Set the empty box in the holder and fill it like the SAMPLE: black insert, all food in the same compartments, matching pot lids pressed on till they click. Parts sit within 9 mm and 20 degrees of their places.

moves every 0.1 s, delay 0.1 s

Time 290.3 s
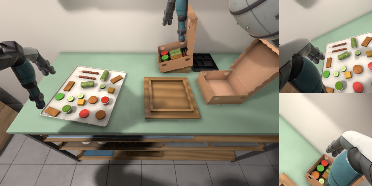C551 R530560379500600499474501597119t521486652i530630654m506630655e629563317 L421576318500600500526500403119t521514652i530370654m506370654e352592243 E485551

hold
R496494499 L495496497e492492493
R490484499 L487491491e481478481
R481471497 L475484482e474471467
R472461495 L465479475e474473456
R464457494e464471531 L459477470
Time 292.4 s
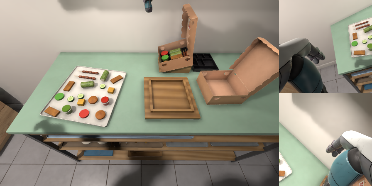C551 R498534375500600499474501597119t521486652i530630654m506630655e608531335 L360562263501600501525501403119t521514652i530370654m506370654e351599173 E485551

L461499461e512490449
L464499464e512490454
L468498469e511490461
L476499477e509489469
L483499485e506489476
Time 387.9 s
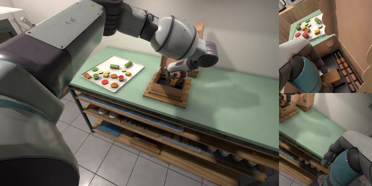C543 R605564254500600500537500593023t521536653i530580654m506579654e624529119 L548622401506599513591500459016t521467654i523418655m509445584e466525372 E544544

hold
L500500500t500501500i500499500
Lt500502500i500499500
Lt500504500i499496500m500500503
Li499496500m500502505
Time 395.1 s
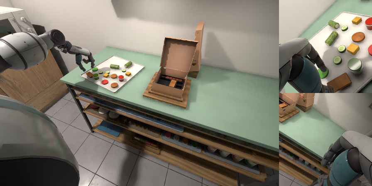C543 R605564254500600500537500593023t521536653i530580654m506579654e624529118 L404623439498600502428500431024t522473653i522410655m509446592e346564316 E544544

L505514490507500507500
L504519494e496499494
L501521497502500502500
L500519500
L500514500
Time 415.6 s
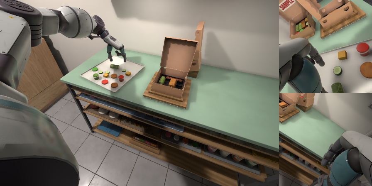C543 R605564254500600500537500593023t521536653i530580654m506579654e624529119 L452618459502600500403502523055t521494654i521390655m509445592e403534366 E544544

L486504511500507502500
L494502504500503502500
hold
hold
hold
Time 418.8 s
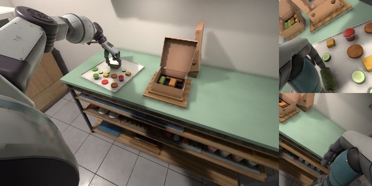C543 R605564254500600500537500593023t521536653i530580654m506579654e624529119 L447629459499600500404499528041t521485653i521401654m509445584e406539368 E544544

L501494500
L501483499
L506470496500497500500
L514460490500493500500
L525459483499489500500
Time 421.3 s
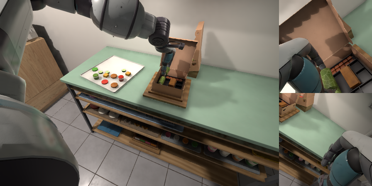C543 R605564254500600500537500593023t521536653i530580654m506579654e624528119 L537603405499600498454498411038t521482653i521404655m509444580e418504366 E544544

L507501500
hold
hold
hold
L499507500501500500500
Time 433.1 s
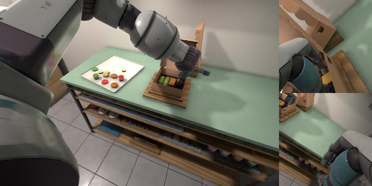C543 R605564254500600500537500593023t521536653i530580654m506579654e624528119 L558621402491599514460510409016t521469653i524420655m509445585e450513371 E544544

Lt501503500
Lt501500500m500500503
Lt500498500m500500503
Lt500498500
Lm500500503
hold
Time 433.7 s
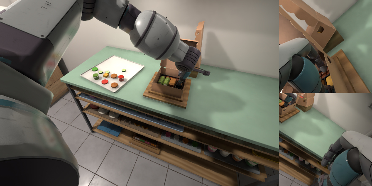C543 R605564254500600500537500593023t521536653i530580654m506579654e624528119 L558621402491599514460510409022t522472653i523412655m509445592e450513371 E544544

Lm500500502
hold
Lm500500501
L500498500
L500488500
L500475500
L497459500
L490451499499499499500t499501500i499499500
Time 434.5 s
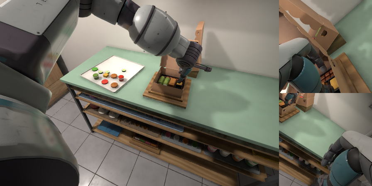C543 R605564254500600500537500593023t521536653i530580654m506579654e624528118 L558612402491599515459510409022t522472653i523412655m509445593e447508370 E544544

L473456500498497497500t500504500i499496500
L456470502497495495500t500508500i499493499
L444486504496494494500t500508500i499492499
L440496504495493494500
L439503503495493494500e429524489
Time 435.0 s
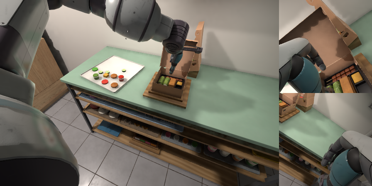C543 R605564254500600500537500593023t521536653i530580654m506579654e624529118 L537598403499600510468509406035t521480653i521404654m509445593e419507366 E544544

L441505503495493493500e428530485
L441507503496493493500e430535481
L441509503496493493500
L441511503496493493500
L441512502496493493500
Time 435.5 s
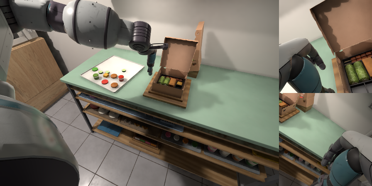C543 R605564254500600500537500593023t521536653i530580654m506579654e624529118 L507601404511599503481505402036t521480653i521403654m509445593e383525356 E544544

L442513502497493493500
L442515502497493493500
L443517502497493493500
L443518503498493493500e456554449
L444519503498493493500
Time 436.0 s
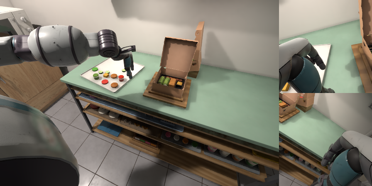C543 R605564254500600500537500593023t521536653i530580654m506579654e624529118 L478609405524597501494502400036t521480653i521403654m509445593e356553333 E544544

L444521502498494493500
L448520502499494494500
L454520502499495495500
L465515502499496496500
L476512501499497497500e491511477
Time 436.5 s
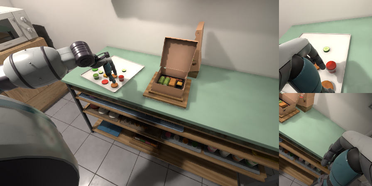C543 R605564254500600500537500593023t521536653i530580654m506579654e624529119 L453618406533594501503500400036t521480653i521403654m509445593e344573309 E544544

L488506501
hold
hold
L500500500
hold
L502505501
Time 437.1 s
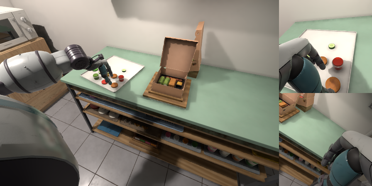C543 R605564254500600500537500593023t521536653i530580654m506579654e624529119 L450620406534594501505500400036t521480653i521403654m509445593e343573306 E544544

L507515502
L509523503
L507527502
L504523501
L501518500
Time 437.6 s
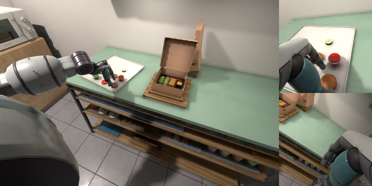C543 R605564254500600500537500593023t521536653i530580654m506579654e624528118 L453630407534594501504500400036t521480653i521403654m509445593e344573309 E544544

L500511500
hold
Lt500495500i500503501
Lt500494500i500504500
Li500505500
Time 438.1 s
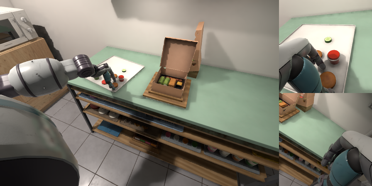C543 R605564254500600500537500593023t521536653i530580654m506579654e624529119 L453631408534594502504500400033t522478653i522404655m509445593e344574309 E544544

Lt499495500i500505500
hold
Lt499496500i500505500
Lt499495500
Li500505500
Lt499495500i500505500
Lt499494500i501505500
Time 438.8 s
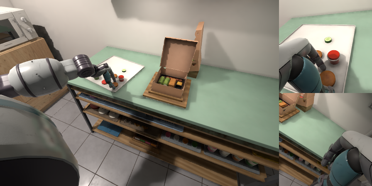C543 R605564254500600500537500593023t521536653i530580654m506579654e624529119 L453631408534594502504500400027t522474654i522408655m509445593e345574309 E544544

Li501506500
Lt499498499i500502499
Lt499495498i500504499m500500499
Lt499492498i500507499m500501496
hold
Lm500500496
Lm500500496
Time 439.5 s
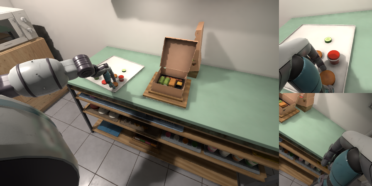C543 R605564254500600500537500593023t521536653i530580654m506579654e624529119 L453631408534594502504501400023t522471653i522410655m509446589e344574309 E544544

hold
Lt500494499m500500496
L499504500
L500495499m500500496e499496501
L502483499e499494502
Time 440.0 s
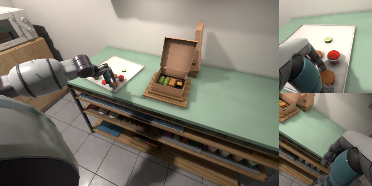C543 R605564254500600500537500593023t521536653i530580654m506579654e624529119 L453631408534594502504501400022t522470653i522410655m509446583e344574309 E544544

L510467498500504500500i501506499m500499497e501490507
L520458496500508500500
L533460493500513500500
L542467492500517500500
L548476491500519500500
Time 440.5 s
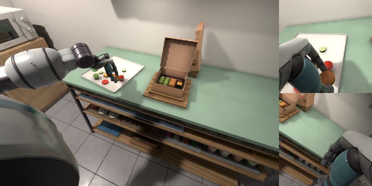C543 R605564254500600500537500593023t521536653i530580654m506579654e624529119 L463615405534594498492501400022t522470653i522412654m509445580e347567317 E544544

L550481491500520500500
L552484490500521500500
L552486490500522499500
L553488490500522499500
L553490490500522499500t501494499
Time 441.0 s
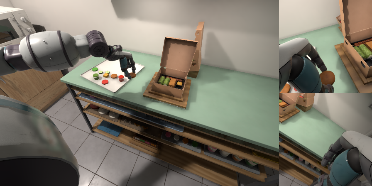C543 R605564254500600500537500593023t521536653i530580654m506579654e624528119 L489606400531594486457501410021t522470653i522412654m509445580e358551335 E544544

L554491490500522499500
L554493490500522499500
L555495490500522499500e547457536
L555497490500521499500e552464534
L555500489499520499500
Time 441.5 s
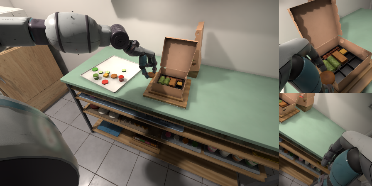C543 R605564254500600500537500593023t521536653i530580654m506579654e624528119 L516603394523594475426500433021t522469653i522412654m509445580e380528354 E544544

L555501490500520499500
L551504491500518499500
L545504492500516499500
L534504493500512499500
L523503495500508499500
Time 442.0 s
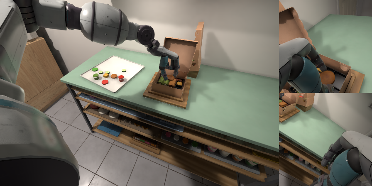C543 R605564254500600500537500593023t521536653i530580654m506579654e624529119 L541604389514594469408500460021t522469653i522412654m509445580e406521366 E544544

L511502497
L504501499500501499500
L500500500
hold
hold
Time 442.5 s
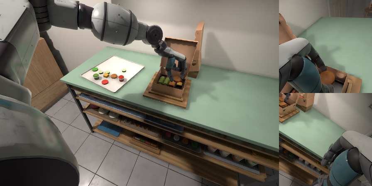C543 R605564254500600500537500593023t521536653i530580654m506579654e624529119 L545605388513594468406501465020t522469653i522412654m509445580e409521367 E544544

L500511498
L501523495t502495500i500505499
L501533494
L502533495t501496500
L501528497t499498500i500502500m500500502
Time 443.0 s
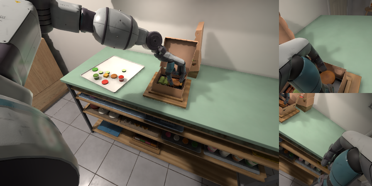C543 R605564254500600500537500593023t521536653i530580654m506579654e624529119 L546614386513594468406501465021t523469653i522412654m509445580e411524368 E544544

L500519498
L500509500t500499500i500501500m500500501
L500503500t501500500i500500499m500500499
L500500500t501500500m500500498
Lt501501500i500499500
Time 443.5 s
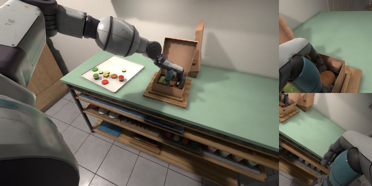C543 R605564254500600500537500593023t521536653i530580654m506579654e624529119 L546621386513594468406501465022t523471654i522411654m509445581e413526369 E544544

hold
Lt500503499i499497500
Lt500504500i500496500
Lt499505500i500497500m500501506
Lt499504500i500499500m500500507
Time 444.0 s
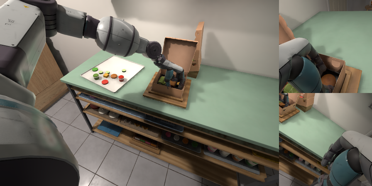C543 R605564254500600500537500593023t521536653i530580654m506579654e624529119 L546621386513594468406501465028t523474653i522407654m509445580e413526369 E544544

Li500501500m500500507
Lt499501500m500500504
hold
hold
L500488500
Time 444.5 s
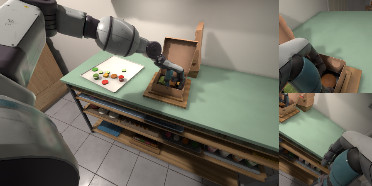C543 R605564254500600500537500593023t521536653i530580654m506579654e624529119 L546621386513594468406501465030t522477653i522407654m509446588e413526369 E544544

L500475500
L500461500
L499457499m500500502
L500462499m500500503
L500473499m500500503
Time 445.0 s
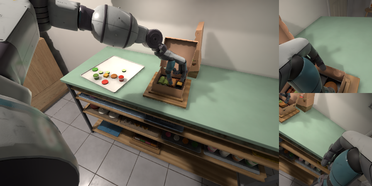C543 R605564254500600500537500593023t521536653i530580654m506579654e624529119 L546604386513594469407501464030t522477653i522407654m509446590e409520367 E544544

L500487500m500500502
Li500499501m500500502
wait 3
Lt500501500i500499500
Lt499509501i499490501
Lt499522502i499479501
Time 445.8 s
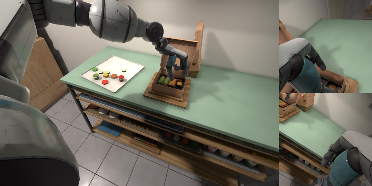C543 R605564254500600500537500593023t521536653i530580654m506579654e624529119 L546601386513594468406501465032t522478653i522405655m509446593e408519366 E544544

Lt500530499i500474499
Lt501526497i501476496
hold
Lt500507498
hold
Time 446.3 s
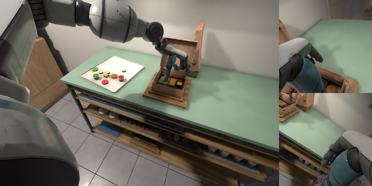C543 R605564254500600500537500593023t521536653i530580654m506579654e624529119 L546601386513594468406501465083t522513652i522372653m509446593e408519366 E544544

hold
hold
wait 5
L491499507500498500500t500492502i500510502
L481499515502496501500t500489502i500513502
L468499525503494502500t500487501i500514501
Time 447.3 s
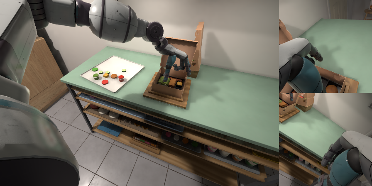C543 R605564254500600500537500593023t521536653i530580654m506579654e624529119 L543601387513594469407501463078t522510653i522377654m509446593e405519365 E544544

L460499529505493502500t500488500i500511500e467509488
L454501532505491502500t500490499i500510500
L453503531505491503500t500490500i500510497
L453504531505491503500t500492499i500511491
L453507529505491503500t500491493i501510486
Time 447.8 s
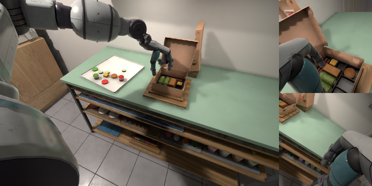C543 R605564254500600500537500593023t521536653i530580654m506579654e624529118 L523601402514597478413501451049t522491653i522397652m509446593e388524358 E544544

L452509528505491503500t502489485i503509485
L451510526505491504500t502490482i502508490
L452512527505491504500t501494487i501503495
L453514528505491504500t500496494i500503499
L455515530505492504500t500496498
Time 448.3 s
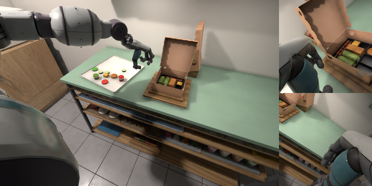C543 R605564254500600500537500593023t521536653i530580654m506579654e624529119 L498606417512599488422502437028t524476634i525410635m509446593e373534349 E544544

L458516533504492504500t500497500i500501500
L461518536504492504500t500502502i500501500
L463519539504492504500t500499500i500499500
L466519540504493504500i500499500
L468519541504493504500i500499500
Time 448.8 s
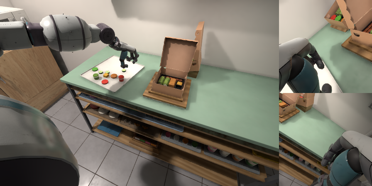C543 R605564254500600500537500593023t521536653i530580654m506579654e624529119 L476614435507600496432501427025t524474634i525411635m509446593e369538347 E544544

L473518540503494504500i500501500
L477517537503495503500i500501500e512494510
L484513530503496502500e511496510
L488510521502497502500
L495504511
